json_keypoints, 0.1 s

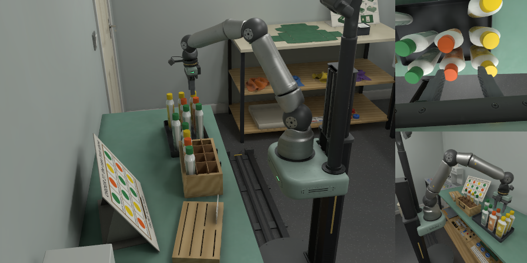R 426 -386 228, 0 1 -100, 6 -100 -1, 54. Base. Camera 582 1542 1032, -8 -88 -47, -99 11 -4
{"arm": {"points": [425.9, -386.3, 348.1, 423.7, -348.8, 228.3, 427.9, -422.3, 227.9]}, "base": [0.0, 0.0, 0.000]}

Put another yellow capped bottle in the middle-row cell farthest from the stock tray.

{"arm": {"points": [416.7, -427.2, 347.1, 414.6, -390.3, 227.2, 419.0, -463.8, 227.0]}}
